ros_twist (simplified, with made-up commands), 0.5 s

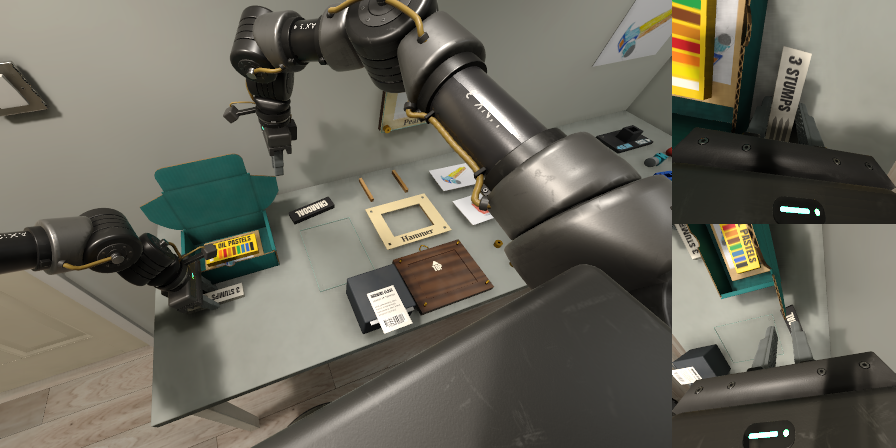R 669 -144 208, 1 10 -100, 99 -12 0, 20. L 514 104 16, -3 -26 -97, -99 11 0, 33. Base. Head -26 52. Camera 118 -33 671, 56 -27 -78, -44 -90 0

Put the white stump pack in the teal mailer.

right_twist: {linear: {x: 0.000, y: 0.000, z: 0.000}, angular: {x: 0.00, y: 0.00, z: 0.00}}
right_gripper: {position: 0.020}
left_twist: {linear: {x: -0.001, y: -0.001, z: 0.067}, angular: {x: 0.00, y: 0.00, z: 0.00}}
left_gripper: {position: 0.030}
cmd_vel: {linear: {x: 0.000, y: 0.000}, angular: {z: 0.000}}
head: {pan: 0.00, tilt: 0.00}
